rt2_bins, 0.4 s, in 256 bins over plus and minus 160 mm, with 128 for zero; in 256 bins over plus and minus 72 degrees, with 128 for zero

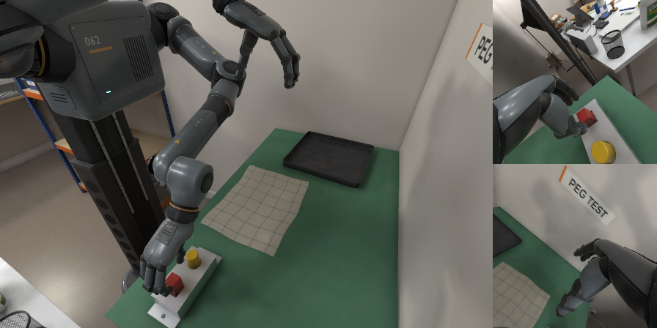R 505 17 461, 0 0 -100, 100 0 0, 96, tips 17 -13 122, 29 106 123, 6 107 125, -18 107 121. L 388 -275 112, -1 -2 -100, 12 99 -2, 48, tips 17 -15 124, 27 -80 125, 6 -79 125, -15 -77 121. Base. Camera 681 -459 593, -36 74 -58, 91 41 -4

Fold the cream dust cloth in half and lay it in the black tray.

0 128 128 128 128 128 128 0 128 128 128 128 128 128 128 128 128 128 128 128 128 129 144 129 128 128 124 128 128 128 128 128 128 128 128 128 128 128 128 128 128 128
